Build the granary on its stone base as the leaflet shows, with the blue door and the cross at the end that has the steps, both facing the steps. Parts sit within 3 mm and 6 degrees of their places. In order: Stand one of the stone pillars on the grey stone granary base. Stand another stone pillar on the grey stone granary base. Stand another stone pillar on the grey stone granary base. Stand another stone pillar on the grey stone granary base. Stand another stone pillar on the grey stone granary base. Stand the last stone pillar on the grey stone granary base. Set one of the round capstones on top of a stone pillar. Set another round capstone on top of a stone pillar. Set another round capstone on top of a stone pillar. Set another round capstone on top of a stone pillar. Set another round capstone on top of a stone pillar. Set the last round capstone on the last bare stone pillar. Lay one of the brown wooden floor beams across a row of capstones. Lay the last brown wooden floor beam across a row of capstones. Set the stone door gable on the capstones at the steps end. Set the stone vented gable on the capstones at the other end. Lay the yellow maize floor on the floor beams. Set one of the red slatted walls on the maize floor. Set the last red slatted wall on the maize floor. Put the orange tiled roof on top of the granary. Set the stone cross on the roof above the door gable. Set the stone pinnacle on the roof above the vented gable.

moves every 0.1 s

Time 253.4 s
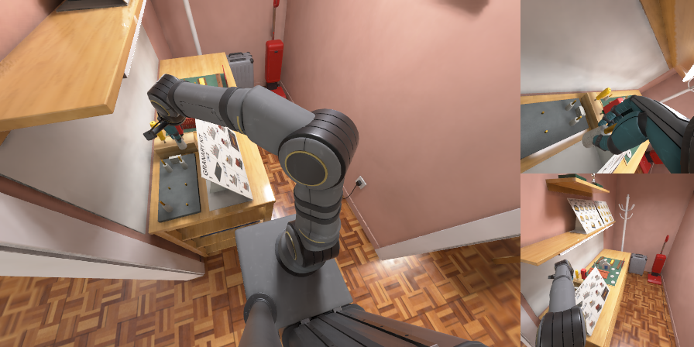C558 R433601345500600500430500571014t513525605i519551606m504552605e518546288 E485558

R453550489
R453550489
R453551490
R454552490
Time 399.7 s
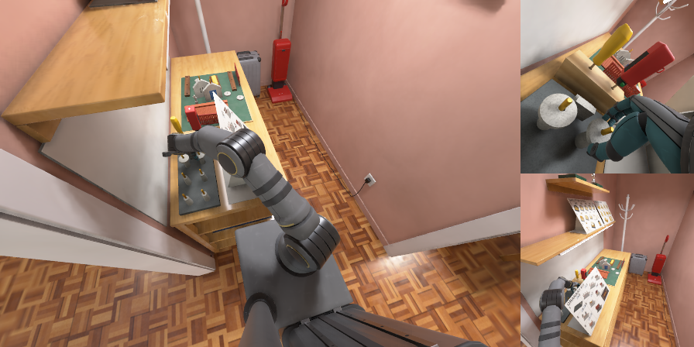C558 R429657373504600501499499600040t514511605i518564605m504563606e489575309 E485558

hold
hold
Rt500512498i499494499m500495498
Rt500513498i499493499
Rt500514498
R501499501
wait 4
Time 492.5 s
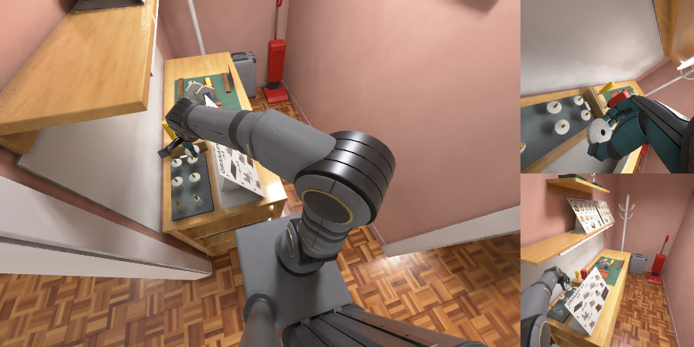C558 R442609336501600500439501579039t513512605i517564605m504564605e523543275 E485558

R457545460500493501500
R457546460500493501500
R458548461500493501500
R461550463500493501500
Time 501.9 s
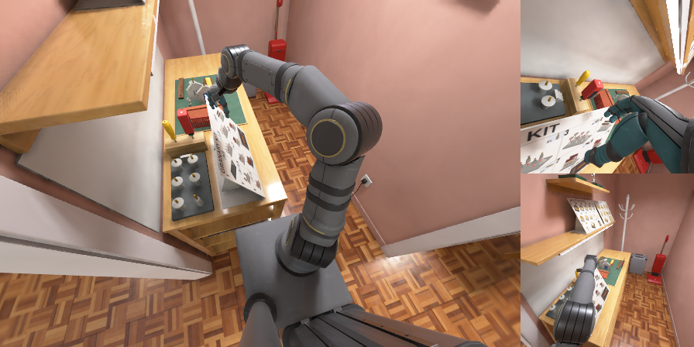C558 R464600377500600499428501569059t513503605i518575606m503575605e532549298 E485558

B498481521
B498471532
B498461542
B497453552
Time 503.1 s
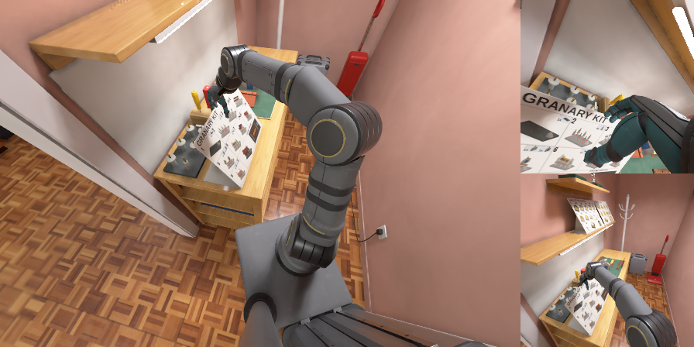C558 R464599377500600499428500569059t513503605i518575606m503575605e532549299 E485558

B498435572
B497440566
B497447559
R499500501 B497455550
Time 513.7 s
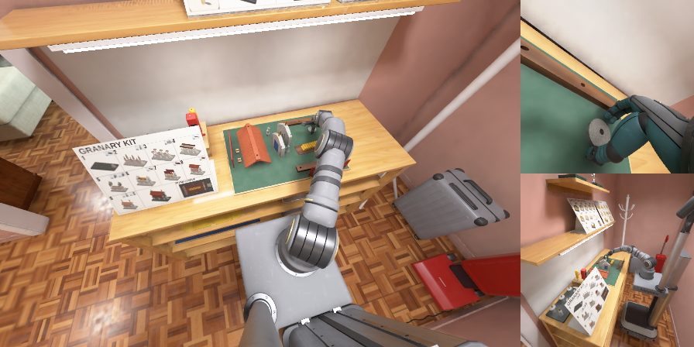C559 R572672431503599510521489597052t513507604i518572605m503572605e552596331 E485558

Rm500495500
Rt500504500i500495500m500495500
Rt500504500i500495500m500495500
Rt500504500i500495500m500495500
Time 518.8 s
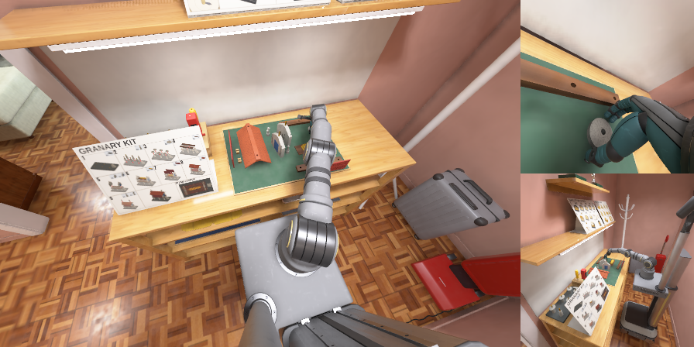C559 R572673432500600500546500589055t513505605i518572605m503573605e546607334 E485558

Rt500503500i500494500m500495500
Rt500503500i500495500m500495500
Rt500503500i500495500m500495500
Rt500503500i500495500m500495500
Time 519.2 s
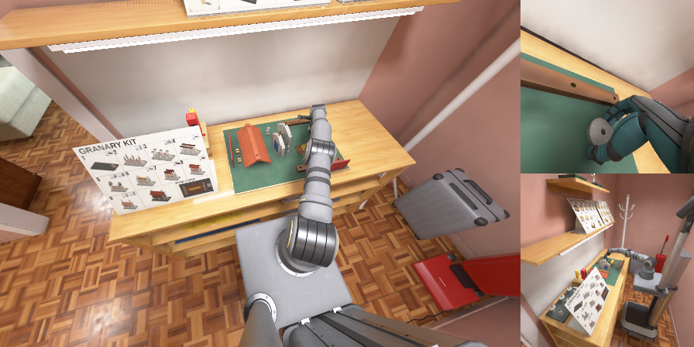C559 R572673432500600500546500589046t513508605i518566605m503568605e546607334 E485558

Rt500503500i500495500m500495500
Rt500504500i500495500m500495500
Rt500499500i500501500m500495500
Ri500501500m500495500
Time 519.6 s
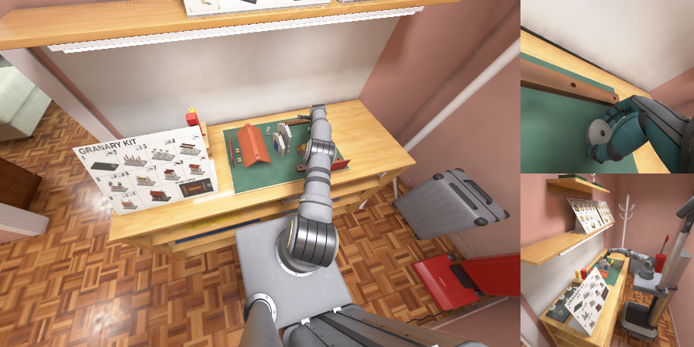C559 R572673432500600500546500589042t513509605i518564605m503563605e546607334 E485558

Rt500503500i500498500m500499500
Rt500509499i500494499
Rt501515498i500491499m500498499
hold
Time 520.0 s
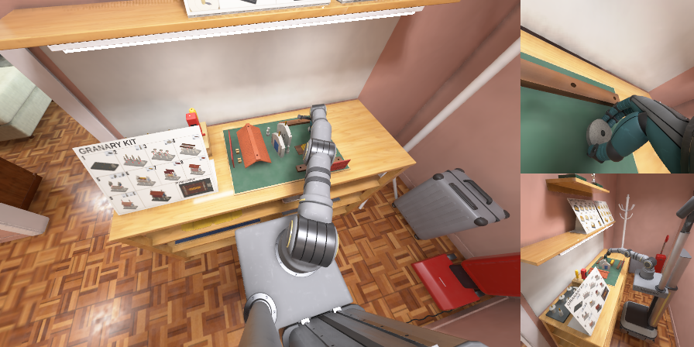C559 R572673432500600500546500589039t513511605i518563605m503563605e546607334 E485558

R500494500t501514499i499491499m500495499
R500484500i499490498
R497471498
R492458495500501500500t500513498
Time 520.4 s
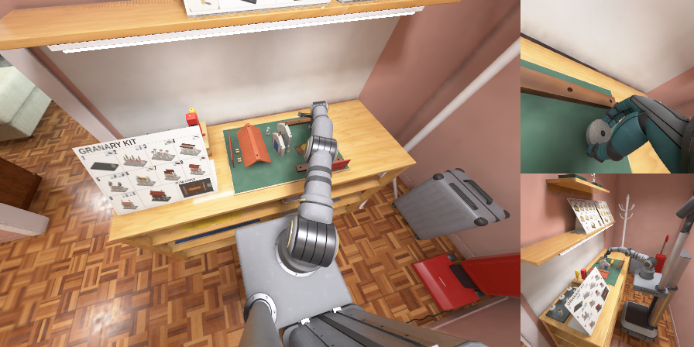C559 R572668432500600500546500589039t513510605i518562605m503562605e545604333 E485558

R484449490
R476443486500502500500
R471441482500503500500
R468441481500504500500
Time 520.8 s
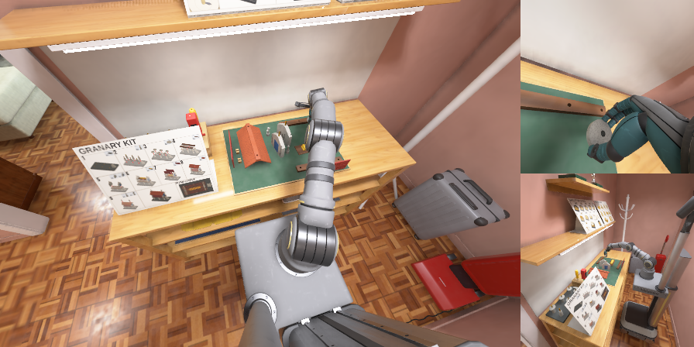C559 R565651428500600501548499588039t512510605i518562605m503562605e541585330 E485558

R467442480499504500500
R465442480499504500500
R465442479499504500500
R465442479499504500500
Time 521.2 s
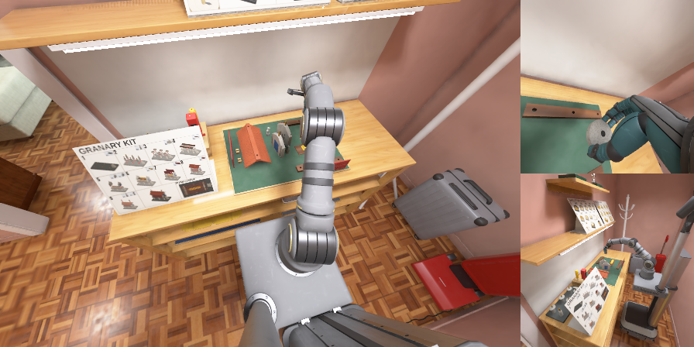C559 R554632422500600501552499585039t512510605i518562605m503562605e534570323 E485558

R465442479499504500500
R465443480499504500500
R465443480500504500500
R465444481500504501500
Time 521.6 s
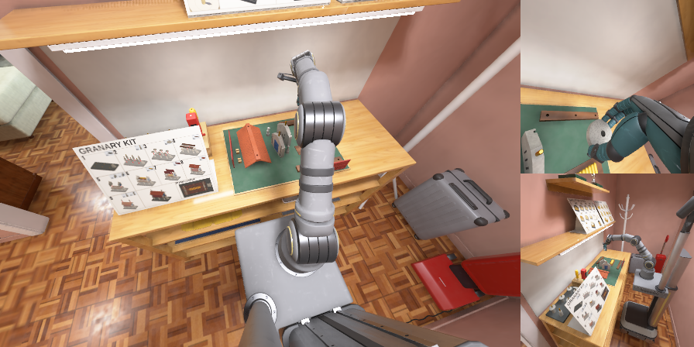C559 R543614416500600501556499583039t512510605i518562605m503562605e528561315 E485558

R468448482
R472453484499503500500
R479465488
R487479493
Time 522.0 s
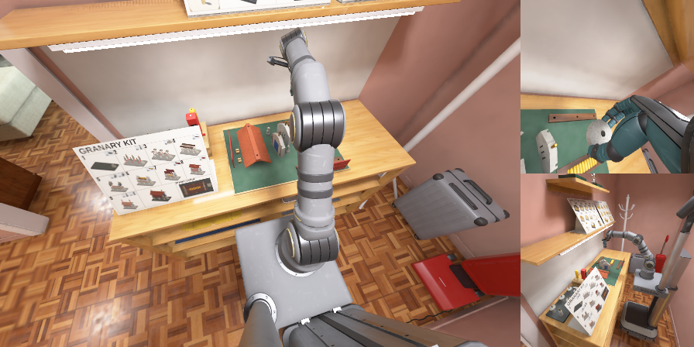C558 R534600411500600500558500581039t512510605i518562605m503562605e525556309 E485558

hold
R499497499
hold
hold
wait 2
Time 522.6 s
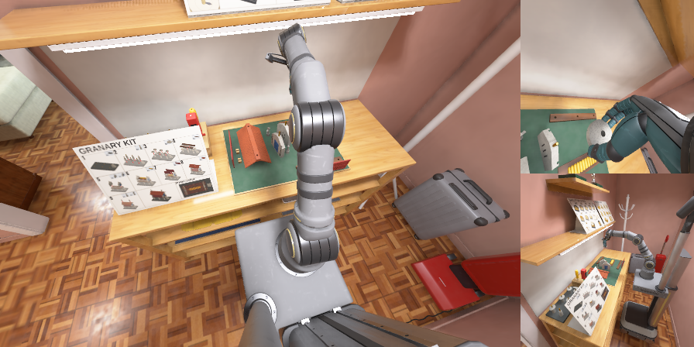C559 R533599410500600500558500581039t512510605i518562605m503562605e525556309 E485558

hold
B500503500
B500509500
B500516500
B500522500
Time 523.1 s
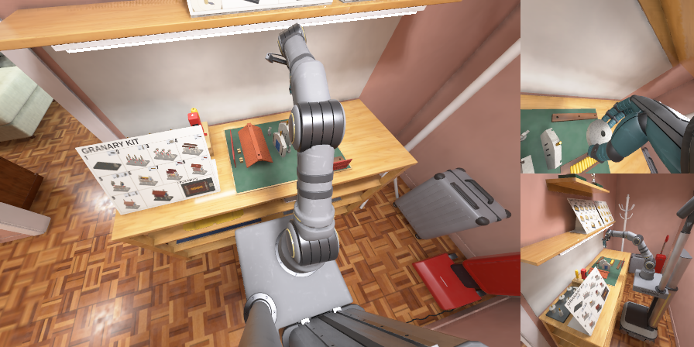C559 R533599410500600500558500581039t512510605i518562605m503562605e524556309 E485558

B500529500
B500535500
B501541501
B501546501
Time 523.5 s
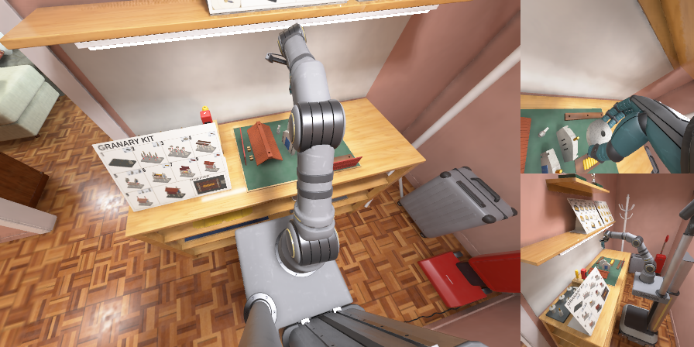C559 R533599410500600500558500581039t512510605i518562605m503562605e524556309 E485558

B500552500
R499499500 B500557500
B500561501
B500564501
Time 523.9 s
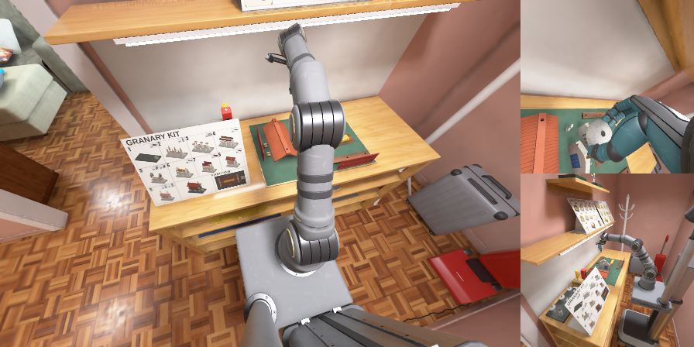C559 R533599410500600500558500581039t512510605i518562605m503562605e524556309 E485558

B500568500
B501571500
B501573501
B501575501
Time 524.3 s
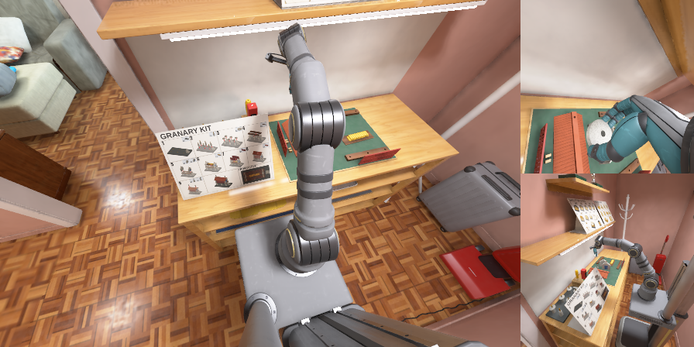C559 R533599410500600500558500581039t512510605i518562605m503562605e525556309 E485558

B500576501
B500576500
B500576500
B501576501
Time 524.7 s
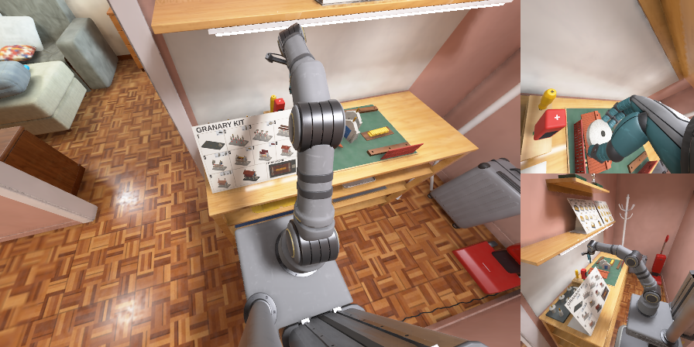C558 R533599410500600500558500581039t512510605i518562605m503562605e521556308 E485558

B501575501
B501572501
B500569500
B500567500
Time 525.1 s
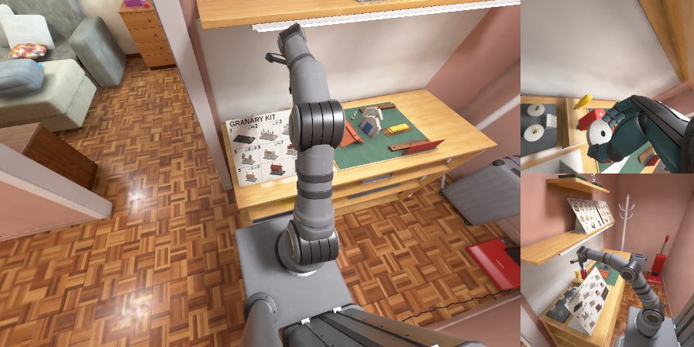C559 R533599410500600500558500581039t512510605i518562605m503562605e525556309 E485558

B500564500
B500559501
Rm501495498 B500554501
B500550501
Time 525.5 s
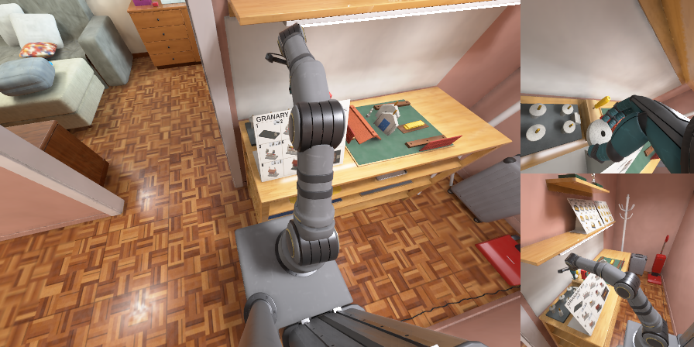C558 R533599410500600500558500581039t512510605i518562605m503562605e525556309 E485558

B501545500
B501539500
B500532500
B500526500
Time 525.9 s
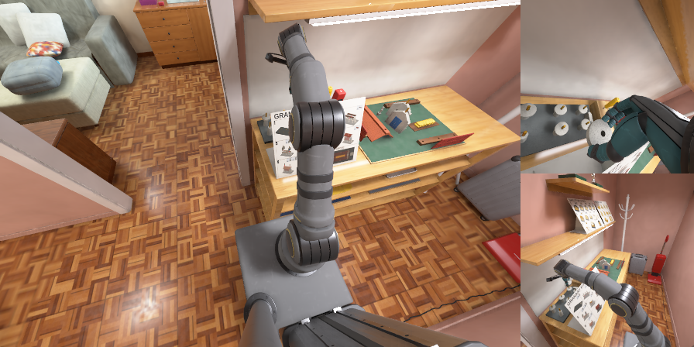C559 R534599410500600500558500581039t512510604i518562605m504562605e525556309 E485558

B500520500
B500513500
B500506500
hold
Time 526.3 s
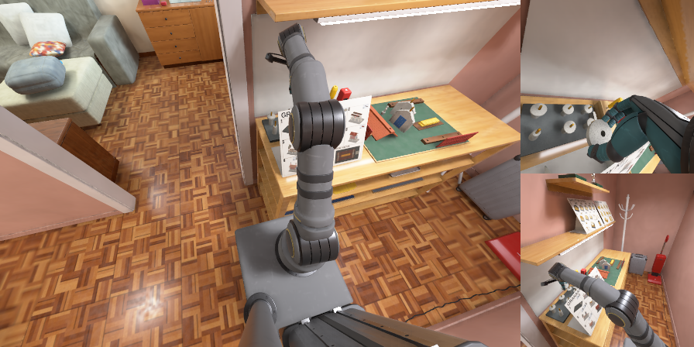C558 R534599410500600500558500581039t512510604i518562605m504562605e525556309 E485558

hold
hold
hold
R496512504500502500500
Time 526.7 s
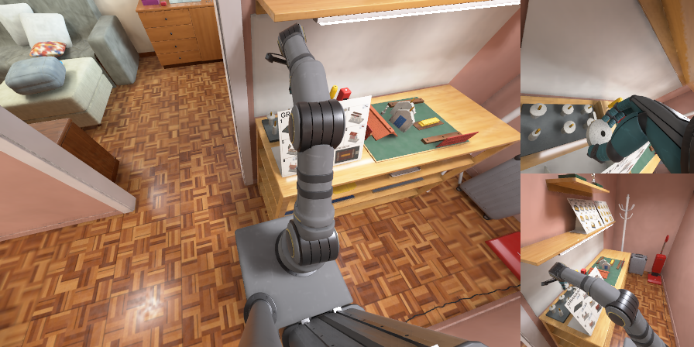C559 R533599410500600500558500581039t512510604i518562605m504562605e525556309 E485558

R492525509500505500500
R486540514500510500500
R482549518500513500500
R479555519500516500500
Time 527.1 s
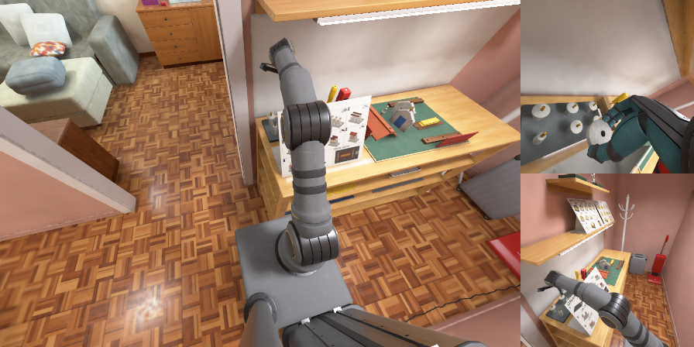C559 R529611414500600500566500575039t512510604i518562605m504562605e522560314 E485558

R479558520500518500500
R479560520500519499500
R480560519501518499500
R482557517501516500500
